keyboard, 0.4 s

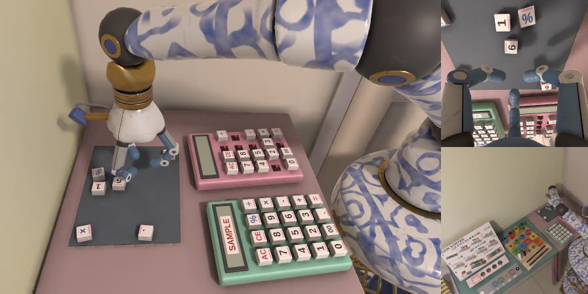R -100 451 431, 2 100 1, 42 -1 91, 31, tips 0 -24 132, 20 12 133, -20 12 133. Base. Camera 505, 7 67 74, 99 -11 0

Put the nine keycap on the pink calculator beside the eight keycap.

> a26 f25 s9 e2
